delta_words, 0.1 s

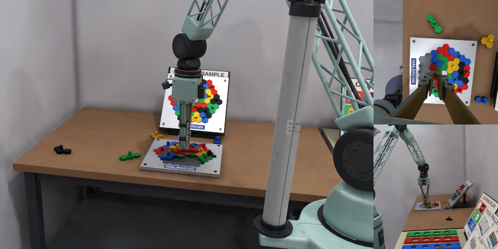R 19 531 1303, 0 100 0, 20 0 98, 11. Base. Camera 609, 2 34 94, 100 -5 0

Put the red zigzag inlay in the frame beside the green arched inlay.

R down 6 tipaway 0 close 11 B500500500
